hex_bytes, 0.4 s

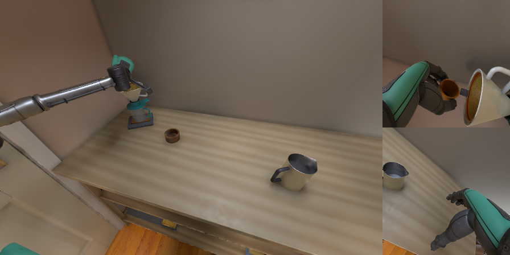R 498 247 91, 0 100 0, 26 0 96, 96, tips 15 -12 123, 21 106 124, 4 106 125, -13 107 122, -28 104 102. L -313 210 635, -61 54 59, -24 58 -78, 43, tips 15 -16 124, 20 -73 125, 5 -74 125, -12 -70 122, -28 -70 109. Base. Head 15 33. Camera 478, -2 64 77, 100 4 0

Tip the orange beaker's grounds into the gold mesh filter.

8008008008008008000008008008008008008008008008008008008008008008007C580F832717A50693B47800800800800800800800800800800800800800800800800800800800800
